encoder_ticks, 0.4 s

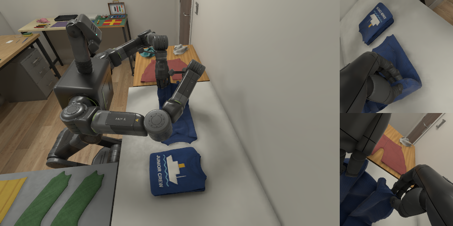R joints 101 17 -75 76 114 -64 -34, 531 82 174, 0 20 -98, 0 98 20, 2, tips 15 41 122, 21 58 124, 4 59 124, -12 54 122, -28 57 110. L joints 110 41 -77 114 112 -80 -13, 387 82 174, 0 20 -98, 0 98 20, 2, tips 15 -41 122, 21 -58 125, 4 -58 124, -12 -54 122, -28 -56 109. Torso joints 181. Base. Camera 403 -666 709, 3 70 -72, 100 -7 -2
3201,2240,1191,2910,3343,1323,1660,2,15,41,122,21,58,124,4,59,124,-12,54,122,-28,57,110,3305,2514,1170,3348,3323,1140,1896,2,15,-41,122,21,-58,125,4,-58,124,-12,-54,122,-28,-56,109,181,0,0,2048

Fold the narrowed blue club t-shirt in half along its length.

3188,2332,1219,2957,3388,1310,1617,0,17,47,120,20,53,123,4,57,124,-12,54,122,-28,57,110,3338,2391,1159,3286,3308,1125,1960,0,16,-49,119,21,-52,123,4,-57,124,-12,-54,122,-28,-56,109,181,0,0,2048
